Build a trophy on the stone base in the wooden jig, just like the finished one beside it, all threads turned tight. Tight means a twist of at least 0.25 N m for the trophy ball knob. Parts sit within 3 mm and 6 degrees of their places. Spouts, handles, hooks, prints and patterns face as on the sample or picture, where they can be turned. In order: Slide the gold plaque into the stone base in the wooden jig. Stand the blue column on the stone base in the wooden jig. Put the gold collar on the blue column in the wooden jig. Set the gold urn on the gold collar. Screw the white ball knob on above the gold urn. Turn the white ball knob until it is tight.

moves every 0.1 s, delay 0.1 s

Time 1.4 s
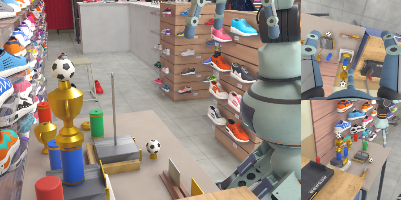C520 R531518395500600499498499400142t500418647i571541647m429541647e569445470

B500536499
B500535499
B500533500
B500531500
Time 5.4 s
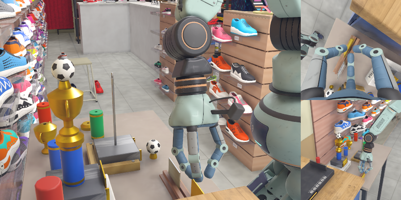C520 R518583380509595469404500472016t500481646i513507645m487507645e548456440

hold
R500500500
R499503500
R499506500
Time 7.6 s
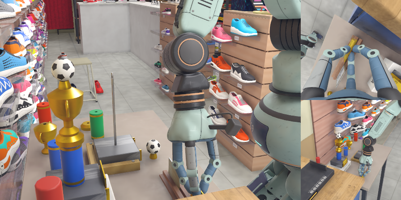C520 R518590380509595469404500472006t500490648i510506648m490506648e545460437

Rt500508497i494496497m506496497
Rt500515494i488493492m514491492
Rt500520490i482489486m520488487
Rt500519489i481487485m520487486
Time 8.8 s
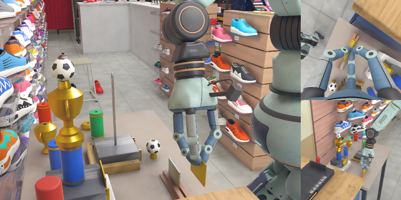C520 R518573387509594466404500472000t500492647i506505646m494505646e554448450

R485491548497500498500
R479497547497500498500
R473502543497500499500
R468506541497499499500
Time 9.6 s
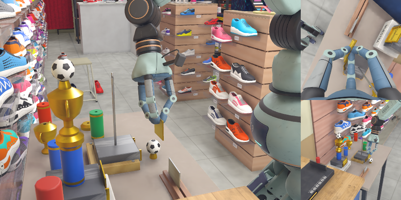C520 R496572424513589457404500472000t500492647i506505646m494505646e542453465

R474511523498500500500
R484508516
R492505509
R498502503
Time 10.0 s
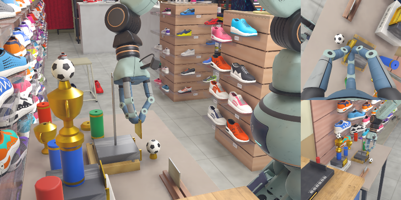C520 R486577433514588455404500471000t500491647i506504646m494505646e536458468

R500500501
hold
hold
R500501499
R500503498501500499500
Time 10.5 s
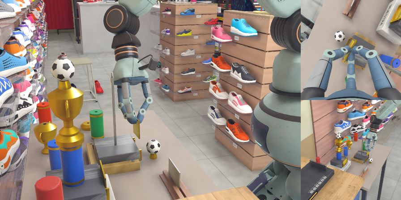C520 R486577433513588455404500471000t500491647i506504646m494504646e536458468

R499505498502499498500i486486488m515484487
R499506498
R500506498
R500505499i481488486m519488487
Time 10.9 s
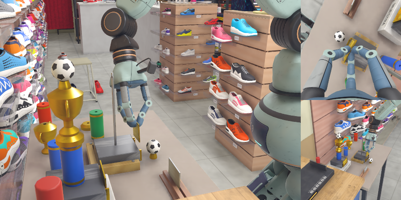C520 R486579432515589456404502471000t500491647i506504646m494504646e534460467

R500504500
R499503500
R498502500
R498502499
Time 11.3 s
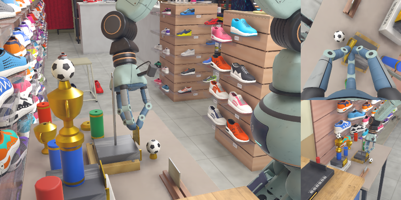C520 R485581432515589456404502471000t500492647i506505646m494505646e533461467

R499503500
R499504500
R499503501
R499502502501500500500
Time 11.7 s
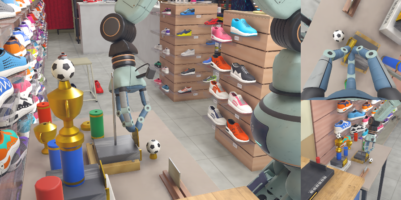C520 R485582432516589456404502471000t500492647i506505646m494505646e532462467

R500501501502500501500
R500501499504500502500
R501501498507500502500
R501501497508500502500
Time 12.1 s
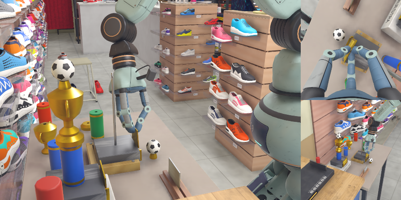C520 R485583433514591462404502471000t500492647i506505646m494505646e533461465

R501502496508500502500
R501504497506500502500
R501505498
R501505499501500501500
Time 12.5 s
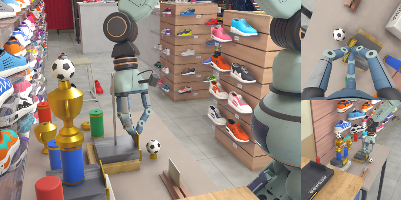C520 R485584431512595470404503471000t500492647i506505646m494505646e534460463

R501505500
R501505500
R500505500
R500505500
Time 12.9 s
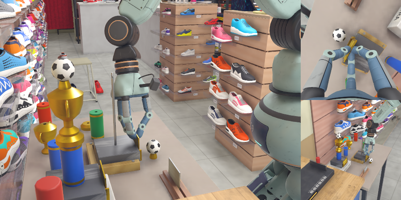C520 R486587431511595470404502471000t500492647i506505646m494505646e533461462

R500505500
R500505500
hold
hold
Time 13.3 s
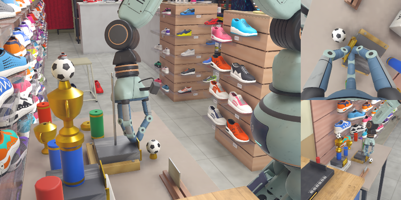C520 R486589431511595470404502471000t500492647i506505646m494505646e532462462

Ri482488487m518488487
Rt500508496i491494494m509494494
R500500500500499500500t500499500i501500500m499500500
Rt500498500i502501500m498501500
R500499500t500496500i503502500m496502500
R500494500t500493499i507503499m493503500
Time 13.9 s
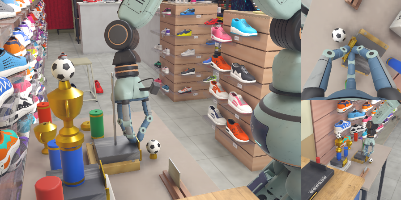C520 R486588431511595470405502470004t500489648i508506647m493506646e532462462

R500487500500501500500t500493499i507503500m492503500
R500474500t500496499i505501500m495501500
R499462499
R498454499t500501500
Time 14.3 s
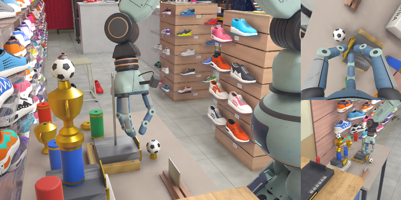C520 R486580431511595470404502471018t500482646i514509646m486509646e538457463

R497450499
R495449498
R493448497
R491449496500499499500
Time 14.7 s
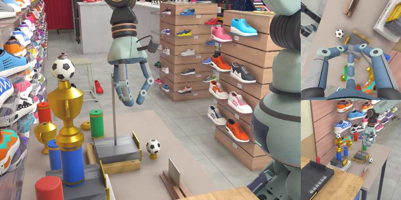C520 R484558431511595470404502471017t500483646i514508646m485508646e548449465

R489450495499498500500
R486452494497495502500
R483453493495492504500
R477456490493491505500
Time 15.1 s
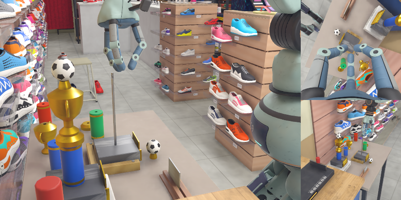C520 R479536428511594468406499466017t500483646i514508646m485508646e551447466

R471462487493490505500
R464475485493489506500
R459491483492489507500
R459511482492489507500
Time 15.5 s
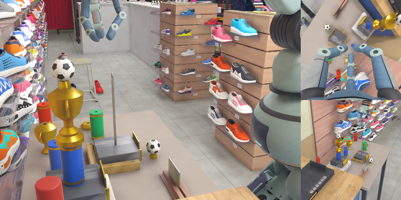C520 R466522423508592461413487452017t500483646i514508646m485508646e542453464

R462527484492489508500
R469538487492489509500
R474545489492489509500
R480549492492489509500
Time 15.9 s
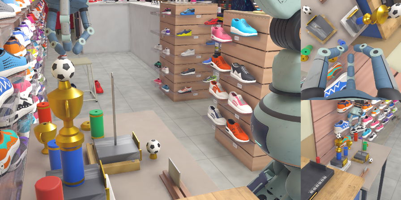C520 R451534416505587452425472441017t500483646i514508646m485508646e529465462

R484551494492490510500
R489553496493491510500
R493553497494491509500
R495548498495493508500
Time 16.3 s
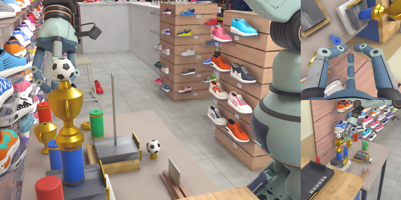C520 R444555413502582443439456434017t500483646i514508646m485508646e522475462

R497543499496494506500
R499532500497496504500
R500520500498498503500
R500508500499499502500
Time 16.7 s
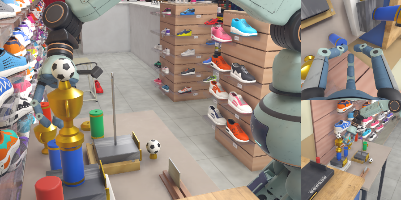C520 R443572413501579439449448432017t500483646i514508646m485508646e517481462

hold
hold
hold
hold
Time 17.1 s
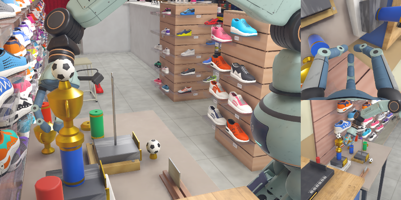C520 R443573413500579438450447432017t500483646i514508646m485508646e517481462

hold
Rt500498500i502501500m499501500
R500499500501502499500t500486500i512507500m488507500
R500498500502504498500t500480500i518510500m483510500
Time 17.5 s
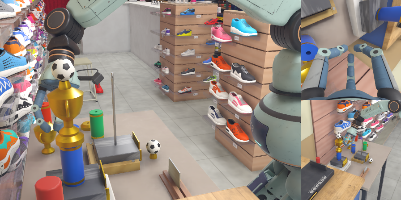C520 R443573413500579439449447432019t500482646i515509646m485509646e518481462

R501495500504507497500
R501493501506511495500
R501492502507514494500
R500493502508515494500i501501500m498501500
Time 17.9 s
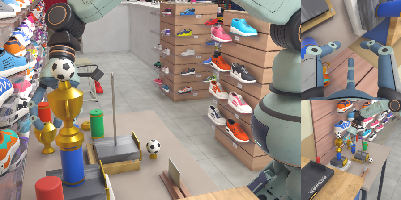C520 R443571413497583444437455436056t500464646i532518646m469518646e520477461

R501493502508515495500
R501494502507516495500
R501494503507516496500
R501495504507516496500
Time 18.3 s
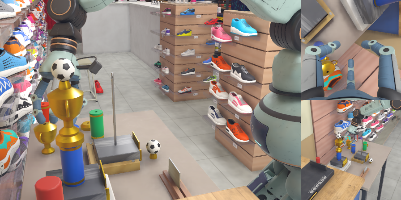C520 R443568415492589455421467449058t500463646i532518646m468518646e524472459

R501495504507517496500
R501496504507517497500
R501496504506517498500
R502496504506517498500
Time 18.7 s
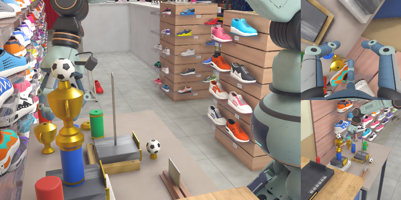C520 R443566417487593467409475468058t500463646i532518646m468518646e527469457

R502497505506517498500
R501498505506518499500
R501499504505518499500
R502498504505518500500
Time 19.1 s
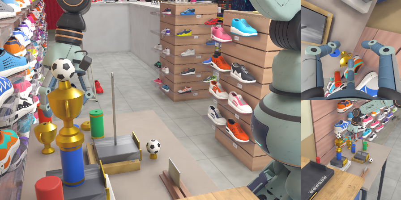C520 R444565419482596479403479491058t500463646i532518646m468518646e530466455

R502499505505517501500
R502499505505517501500
R501500505504518502500
R501501504504518502500
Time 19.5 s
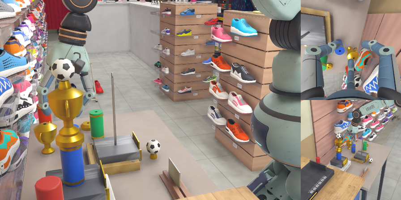C520 R445565422477597491404478515058t500463646i532518646m468518646e532464453

R502501504504518503500
R502502505504518503500
R502502505503518504500
R501502505503518504500
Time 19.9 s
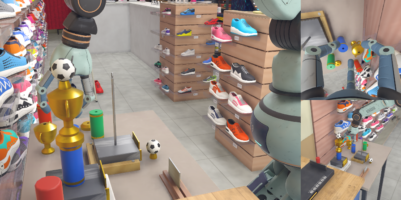C520 R445565424472596503412473539058t500463646i532518646m468518646e533464451

R501502505503517505500
R502503504503517505500
R502504504503517506500
R501504504503517507500
